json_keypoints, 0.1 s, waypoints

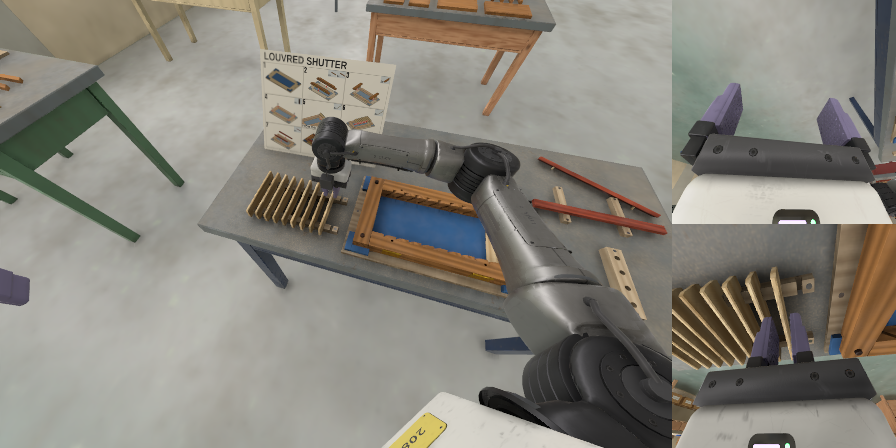R 568 -250 70, 0 0 -100, -76 -65 0, 18. L 501 324 290, 0 0 -100, 0 -100 0, 94. Base. Head -33 60. Camera 216 -36 581, 42 -27 -87, -55 -84 0
{"right": {"points": [567.7, -249.7, 190.1, 582.1, -237.6, 70.1, 553.4, -262.2, 70.1]}, "left": {"points": [501.4, 323.7, 410.3, 501.3, 266.9, 290.2, 501.1, 380.9, 290.3]}, "base": [0.0, 0.0, 0.000], "head": [-0.577, 1.046]}

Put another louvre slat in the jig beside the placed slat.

{"right": {"points": [568.4, -248.9, 184.6, 584.2, -235.4, 64.9, 555.4, -260.1, 64.3]}, "left": {"points": [500.9, 323.3, 409.9, 500.8, 266.3, 289.9, 500.6, 380.3, 289.8]}, "base": [0.2, -0.2, 0.001], "head": [-0.572, 1.046]}
